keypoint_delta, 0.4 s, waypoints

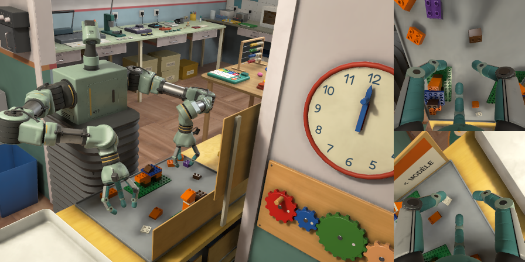R -183 790 1010, 33 88 -35, -90 40 17, 59, tips 0 -37 147, 33 19 147, -33 19 147. L 6 822 1385, 0 100 0, 99 0 -11, 56, tips 0 36 147, 31 -18 147, -31 -18 147. Base. Camera 1723, 4 44 90, 100 -8 0

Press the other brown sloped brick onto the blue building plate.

R500500500496502501504498499t500500500i500500500m500500501 L546521519491500556512501444t500500500i500500500m500500500 B500500500
